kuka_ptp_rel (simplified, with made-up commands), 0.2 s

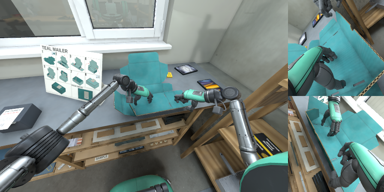R joints 3 27 24 118 67 -85 -41, 444 -305 842, 14 15 -98, 73 65 21, 29, tips 16 17 107, 16 77 107, 6 44 75, -10 40 66, -21 39 60. L joints 60 8 -55 75 63 -68 -40, 537 -102 806, 11 0 -99, -8 100 -1, 70, tips 15 -5 124, 21 -89 125, 4 -90 125, -12 -90 122, -27 -90 109. Torso joints 211. Base. Head -12 36. Camera 156 -18 1261, 68 -16 -71, -20 -98 3

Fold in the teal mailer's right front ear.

R: GRIP(28.3)
L: PTP_REL {A1 -0.63, A2 -0.20, A3 -0.26, A4 -0.94, A5 -0.18, A6 0.97, A7 -0.85}
L: GRIP(70.4)
